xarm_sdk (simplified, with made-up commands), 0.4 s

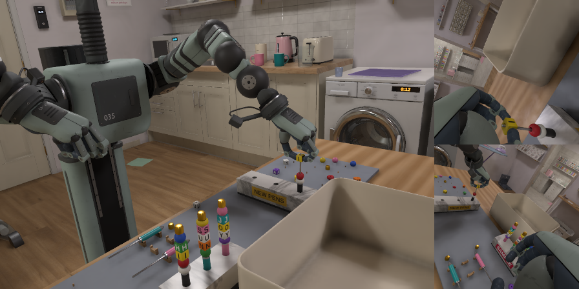R 470 -274 221, -14 32 -94, 91 41 0, 16, tips 14 19 90, 14 59 92, 5 36 63, -8 34 55. L 667 98 130, 4 24 -97, -100 3 -4, 6, tips 15 -25 90, 15 -50 92, 5 -38 53, -8 -36 47. Base. Camera 1002 -510 410, -66 68 -32, 74 67 -8
right.set_servo_cartesian([470.0, -273.6, 221.3, 179.8, -20.4, 114.3])
right.set_gripper_position(169)
right.move_thumb(14.2, 19.3, 90.2)
right.move_index(14.0, 59.5, 92.0)
right.move_middle(5.3, 36.3, 62.6)
right.move_ring(-8.3, 34.0, 55.4)
left.set_servo_cartesian([667.4, 98.0, 129.6, -177.8, 13.7, -91.3])
left.set_gripper_position(63)
left.move_thumb(14.6, -25.5, 90.2)
left.move_index(15.3, -50.4, 92.0)
left.move_middle(5.3, -37.7, 52.9)
left.move_ring(-8.4, -35.8, 46.7)
base.move(0.0, 0.0, 0.0)

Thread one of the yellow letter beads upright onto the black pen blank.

right.set_servo_cartesian([470.2, -273.4, 221.3, 179.8, -20.4, 114.3])
right.move_thumb(14.2, 19.4, 90.1)
right.move_middle(5.3, 36.3, 62.7)
right.move_ring(-8.3, 34.0, 54.7)
left.set_servo_cartesian([667.5, 97.6, 128.9, -177.8, 13.7, -91.3])
left.set_gripper_position(167)
left.move_thumb(13.6, -18.7, 90.2)
left.move_index(14.2, -57.7, 91.0)
left.move_middle(5.3, -36.7, 57.4)
left.move_ring(-8.4, -34.3, 50.2)
base.move(0.0, 0.1, 0.0)
